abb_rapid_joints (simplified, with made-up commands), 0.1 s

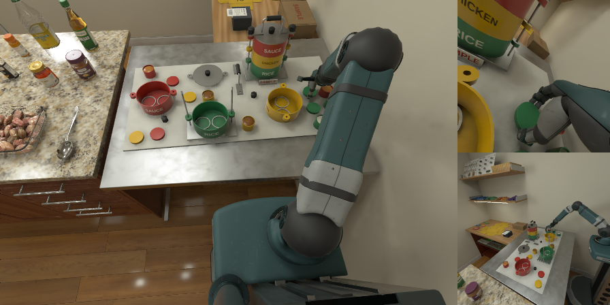R joints 24 51 89 1 0, 672 -253 44, 2 -1 -100, 92 -40 2, 54, tips 15 12 124, 24 80 125, 6 81 125. Torso joints 712. Base. Head -4 62. Camera 4 168 764, 46 -3 -88, -7 -100 0
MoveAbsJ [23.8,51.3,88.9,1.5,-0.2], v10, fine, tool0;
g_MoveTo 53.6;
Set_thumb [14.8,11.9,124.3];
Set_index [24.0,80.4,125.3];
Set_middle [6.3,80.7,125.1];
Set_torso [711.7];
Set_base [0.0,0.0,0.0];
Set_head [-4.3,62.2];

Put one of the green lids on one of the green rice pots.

MoveAbsJ [25.6,44.5,99.5,-7.7,0.3], v500, fine, tool0;
g_MoveTo 38.9;
Set_thumb [15.4,23.9,123.1];
Set_index [23.1,73.3,124.9];
Set_middle [6.2,75.9,124.1];
Set_base [0.2,0.0,0.0];
